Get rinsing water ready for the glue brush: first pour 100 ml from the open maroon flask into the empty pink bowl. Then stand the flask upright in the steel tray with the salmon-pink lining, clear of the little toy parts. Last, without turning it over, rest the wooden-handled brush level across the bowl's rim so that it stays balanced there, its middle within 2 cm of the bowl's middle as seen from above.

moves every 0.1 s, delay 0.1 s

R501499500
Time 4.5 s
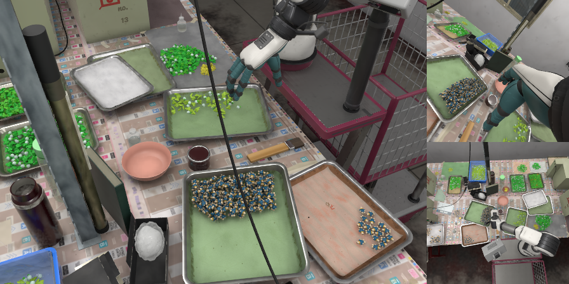C546 R524650439500600500408500460096t515488623i521606624m504606625r487607622e561545532

hold
Ri501500500r500489501
Ri502500500m501500500r500458494
Rm502500500r502436467
Rm502500500r503448447
Ri501500500r502476456
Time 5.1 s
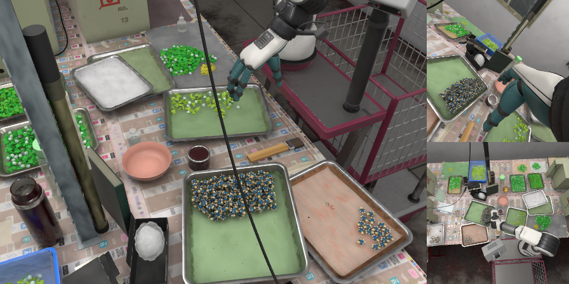C546 R524650439500600500408500460096t515488623i523605624m505606625r488564614e561545532

Rr501496478
Rr500499493
Rm500499500r500500495
R497499499499500500500t500501500r500501496
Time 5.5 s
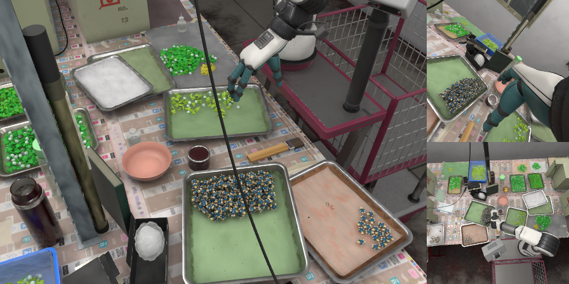C546 R524650439500600500408500460096t515488623i524605624m506606625r490539570e561545532

R490500497498500500500i500499500
R481501495497500499500t500502501m500499500
R472502492496500498500t500502501i500498501m500497500
R462502489494501498500t500502501
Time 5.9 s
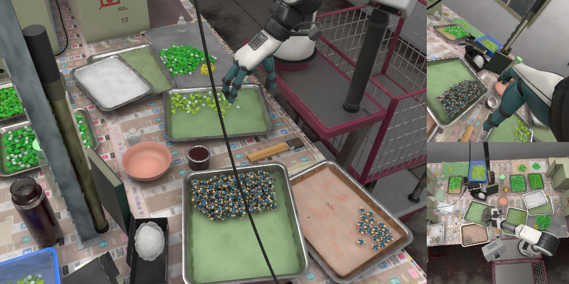C546 R519650438501600498409500460096t515489623i524604624m506605625r490540566e560545530

R455503486493501498500t500503501i500497501m500499500
R452504485492501498500t500505501i500497501m500499500
R451503485492501498500t500511503i500494502m500496501r500500498
R451503486492501498500t500505501i500498500m500497500r500500499
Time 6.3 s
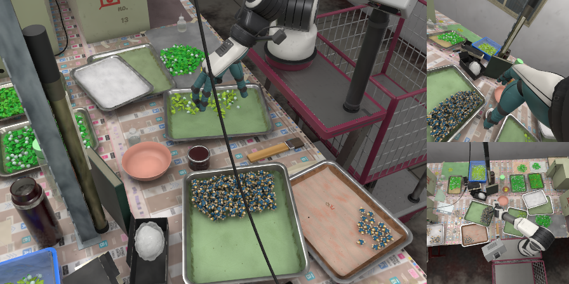C546 R501652432505599488408500461095t515492624i524602626m506603625r490540566e555546523

R452503486492500498500t500515502i500493501m500491500r500500498
R451503486491500498500t500497499i500500499m500498500r500500501
R451503485491501498500t500503500i500499500m500497500
R451503485492501498500t500511500i500495501m500493500r500500498
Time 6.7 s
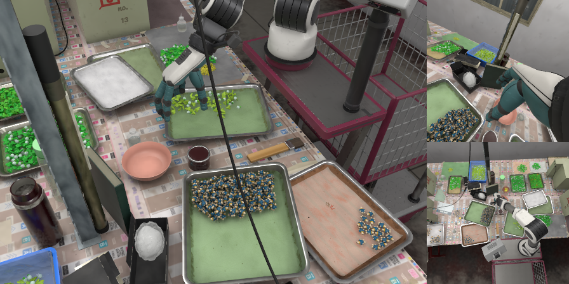C546 R479654425508597477408499461077t515504627i524596627m506596626r490540564e545549513

R451503486492501498500t500499500i500499500m500497500r500500501
R452503486492501498500t500508500i500495500m500493499r500500499
R452504485492501498500t500492498i500502499m500502500r500500502
R451504485492501498500t500494498i500500499
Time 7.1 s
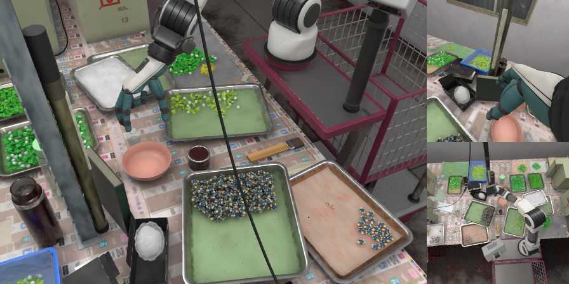C546 R458656418511593466407498463072t515505626i524593627m506592625r490540565e526556510

R451504485491500497500t500495499i500502499m500498500
R452504485491500497500t500510500i500495500m500491499r500500498
R452504485492501498500t500502500i500497500m500498500r500500501
R453504484492501498500t500502500i500498500m500498500r500500501
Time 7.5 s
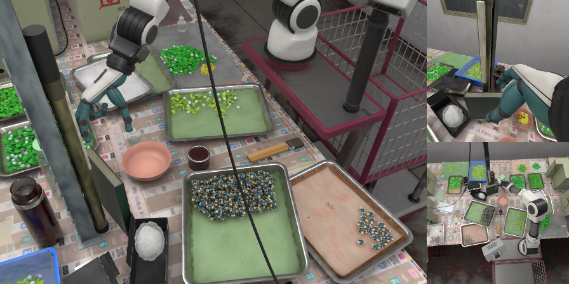C546 R436658411515588455407498464072t515504625i524593626m506589625r490540565e503567513

R452505484492501498500t500507500i500495500m500496500r500500499
R453505485492501498500t500499499i500498499m501500500r500500501
R453505483492500498500t500506500i500497500m500497500r500500499
R455504485492501498500t500495499i500501500m500504500r500500501e461554503
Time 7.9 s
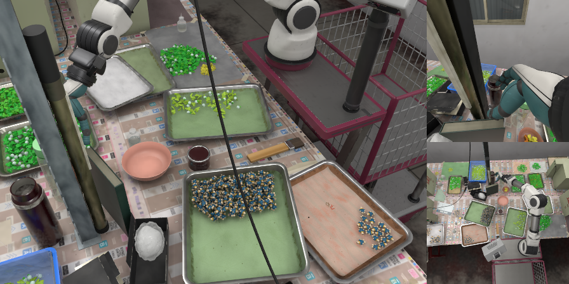C546 R415661404518582446406497465061t515510625i523587626m506585625r490540565e484584514

R461503487493501498500e469550499
R468503490494501499500m500503500
R479502492495500499500
R489500495
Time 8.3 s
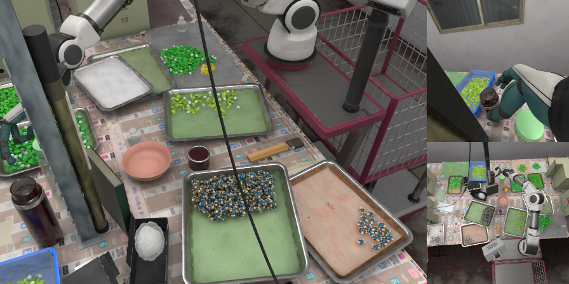C546 R398663398520576438406497466067t515506624i524588626m506588625r490540566e471604514

hold
hold
hold
R501499500
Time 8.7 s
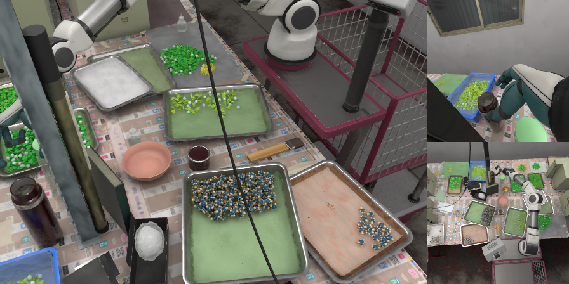C546 R394663397521574436406497466068t515505624i524588626m506588625r490540566e469609514

hold
R501500497
R501503492
R501508488
R501510485
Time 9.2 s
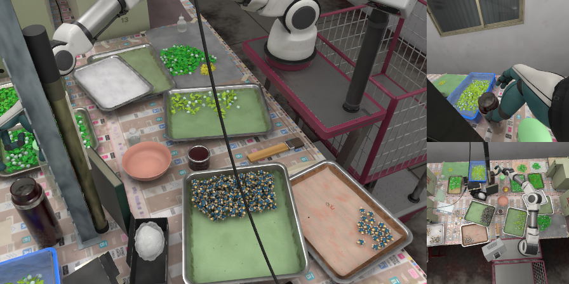C546 R394664395521574436406497466068t515505624i524588626m506588625r490540566e469610512

R501510485
R502511486m500499500
R502511489
R503510491t500501500
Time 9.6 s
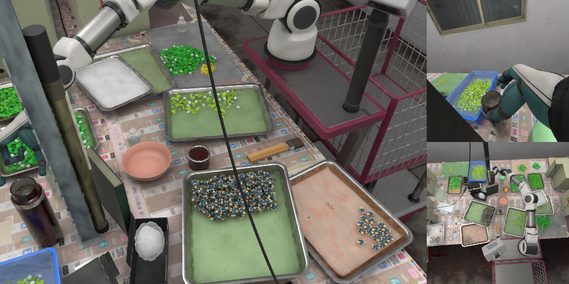C546 R394670389521574436406497466068t515505624i524588626m506588625r490540566e469615506

R503509493i500499500
R503508494
R503505495
hold
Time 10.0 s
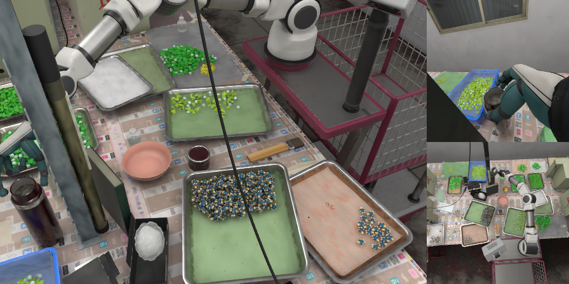C546 R395674386521574436406497466066t515506624i523587626m506588625r490540566e469619503

R501499500
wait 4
R502497500
hold
hold
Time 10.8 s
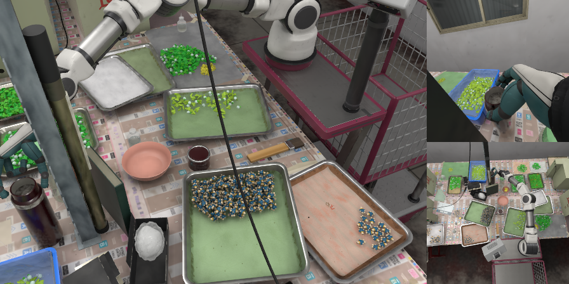C546 R395675385520574436406497466066t515506624i523587626m506588625r490540566e469619502

Rt500502500m500499500
Rt500506500i500496500m500495500
hold
Rt500506500i500496500m500495500
Rt500505500i500496500m500495500
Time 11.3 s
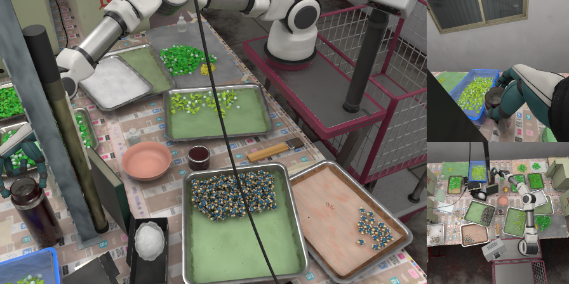C546 R395674385520574436406497466057t515511624i523584626m506583625r490540566e469619502

Rt500504500i500495500m500495500
R501498500t500504500m500495500
Rt500499500i500495500m501500500
Rt500505500i500498500m500498500
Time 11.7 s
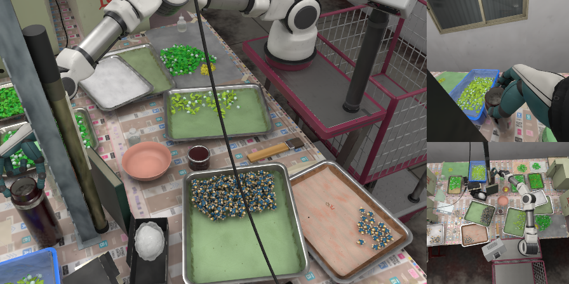C546 R395674385520574436406497466050t515514624i524580626m506579625r490540566e469619502

Rt501515498i500494499m500493498r500500498
Rt502526495i499490498m499488497r500500497
Rt502526495i499488498m500487497
Rt502527494i499487498m500486496r500500497
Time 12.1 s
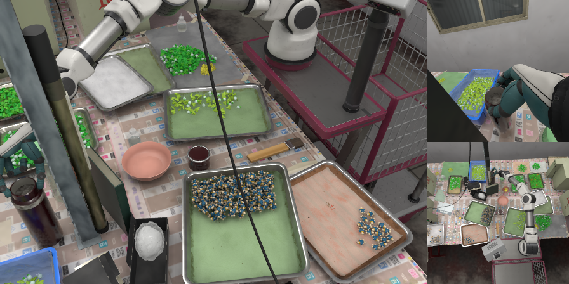C546 R395674385520574436406497466047t515516624i524579625m506579625r490540564e469619502

Rt502526494i499487498r500500497
hold
Rr500500497
R498496504
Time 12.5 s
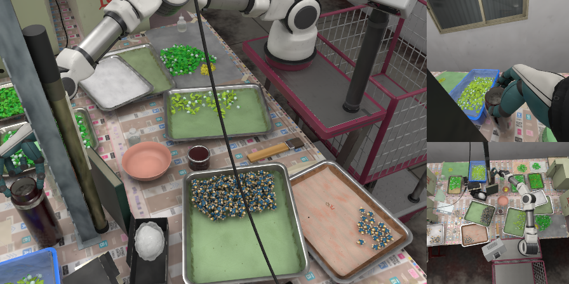C546 R395674385520574436406497466047t515516624i524578625m507579625r490540560e469619502

R493494508
R485490515r500501498
R479486522
R473482531
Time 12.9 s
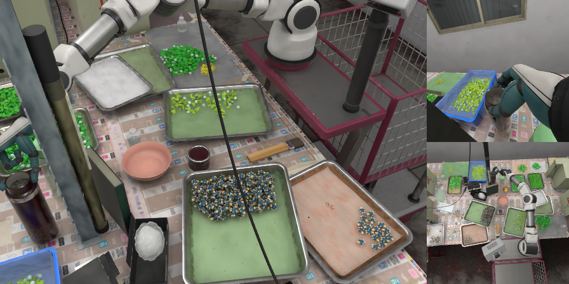C546 R390672390520574436406497466047t515517624i524578625m507579625r490541558e468620504

R470480536500499501500r500501499
R471480541
R475482544499499501500
R484482547t503526494r500501499
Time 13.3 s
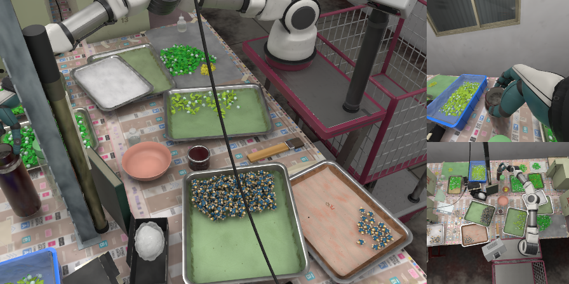C546 R378665406520575437406496465047t515517624i524578625m507579625r490542557e464623513

R494485550500499500500e494490544
R505486551
R514488552500498499500
R523489548
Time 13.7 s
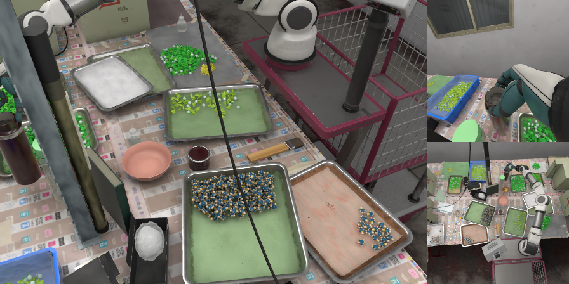C546 R376660428521574437407495464047t515517624i524578625m507579625r490543556e462617532

R528492545
R532493543500498500500
R534495542
R537496540
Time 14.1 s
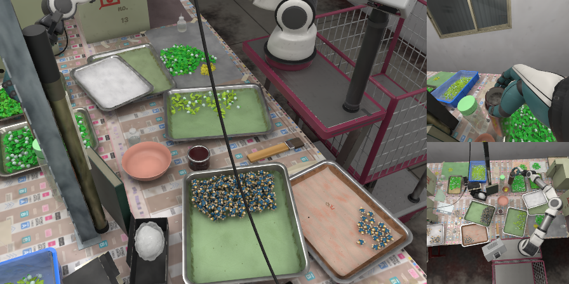C546 R388658448522574437408495462047t515517624i524578625m507579625r490543556e467605556

R539498539501499499500
R540500538501498499500
R539502536e522492542
R540505534
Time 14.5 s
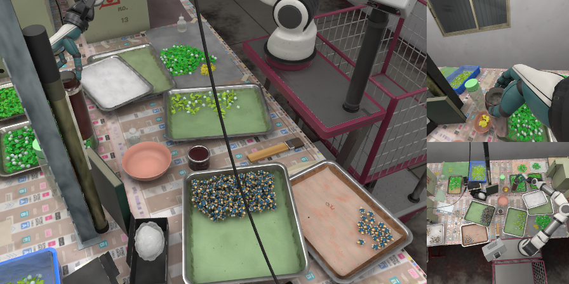C546 R404659465523575438408496461047t515517624i524578625m507579625r490543556e478596575

R541508533500498499500
R541510531
R540513529
R539515525500499500500
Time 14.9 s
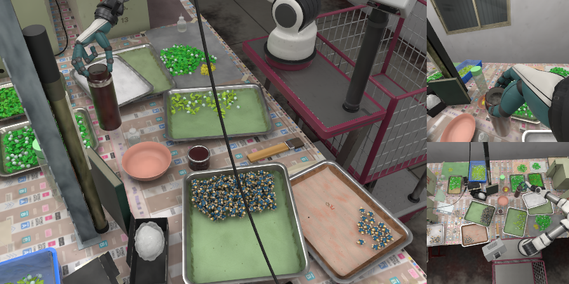C546 R421663479524575438409496460047t515517624i524578625m507579625r490543556e488592591

R536514521
R530512516500498500500
R521508511
R512504506
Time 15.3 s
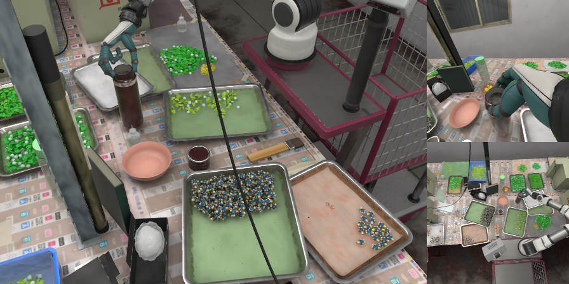C546 R435670487525575438409496458047t515517624i524578625m507579625r490543556e497592601

R505500502
hold
R501497500
hold
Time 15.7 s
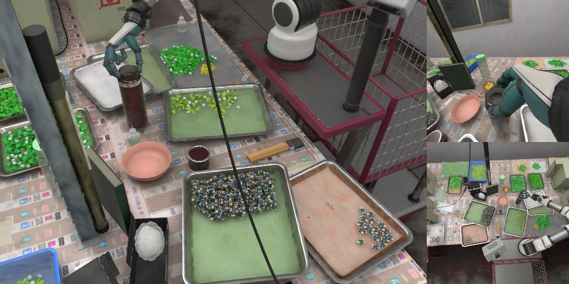C546 R437671489525575438409496458047t515517624i524578625m507579625r490543556e498592603

hold
Rt504526494i498487498m499486497
hold
hold
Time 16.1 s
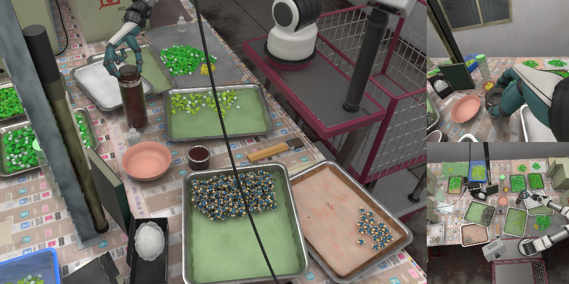C546 R437671489526575439409496458047t515516624i523578625m506579625r490543556e498592603

R501498499
hold
hold
hold
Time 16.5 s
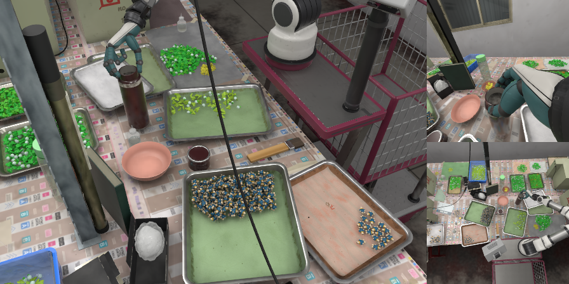C546 R437671488526575439409496458047t516516624i523578625m506578625r490543556e498592603

R502498499t501526494
R502500499501500501500
R501502500502500501500
R501503500
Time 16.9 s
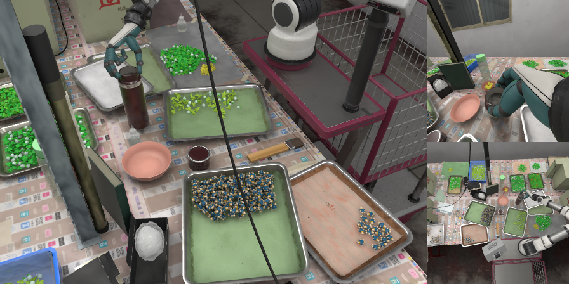C546 R437672488525575439409496458047t515516624i523578625m506578625r490543556e498592602

R501503500
R502503499
R502502499
R501497500
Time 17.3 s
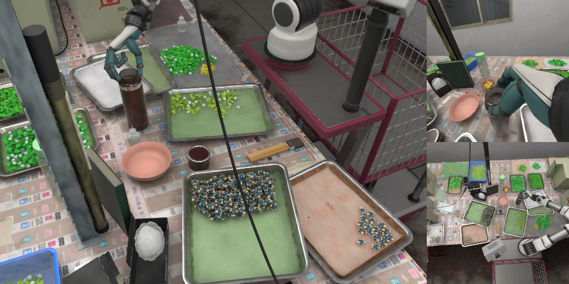C546 R437674488525576440409496458047t516516624i523578625m506578625r490543556e497592601

hold
hold
hold
hold
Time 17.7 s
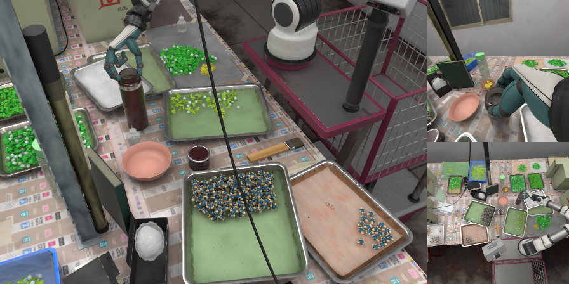C546 R437674488525576440409496458047t515516624i523578625m506578626r490543556e497592601

hold
R502498500t501519497i500491499m500490498
Rt500505500i500497500m500497500
Rt500499500i500501500m500501500
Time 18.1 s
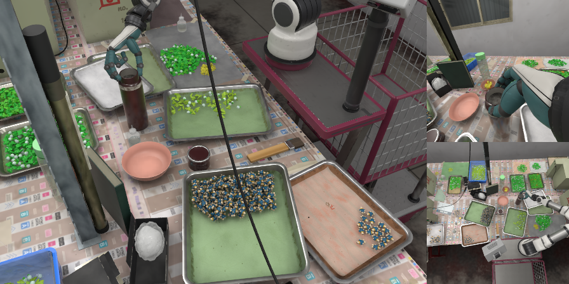C546 R437674488525576440409496458047t515516624i523578625m506578626r490543556e497592601

Rt500497500i500504500m500504500
Rt500495500i500506500m500506500
Rt500485499i500515499m500514499r500498505
R501499499t500486499i500510500m500510500r500499505
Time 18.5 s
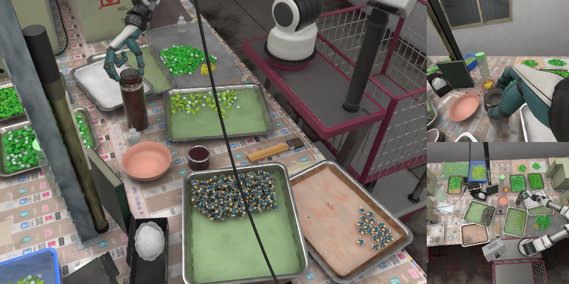C546 R437674488525576440409496458057t515511625i523583626m506583626r490543556e497591601

Rt500492500r500499505
Rt500499500r500499505
Rt500502500i500499500r500499505
Rt500502500r500499504
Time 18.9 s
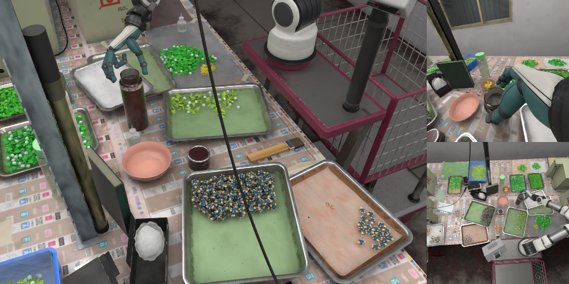C546 R437674488525576440409496458076t515501624i523592625m506592626r490541563e497592601

hold
hold
R499497506t500498500i500502500m500501500
R496496513t500494500i501506500m500505500
